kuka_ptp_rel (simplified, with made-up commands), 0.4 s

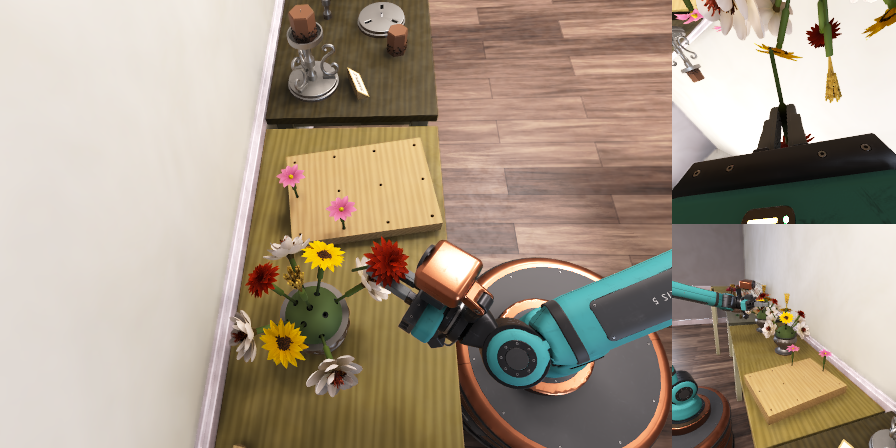R joints -32 -28 136 -106 57 119, 518 75 306, 93 -37 4, 37 93 9, 10. Base. Camera 484 285 888, 18 -42 -89, -97 -22 -9

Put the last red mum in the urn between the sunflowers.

PTP_REL {A1 -0.85, A2 4.54, A3 3.31, A4 -11.67, A5 -1.09, A6 9.80}
GRIP(0.0)
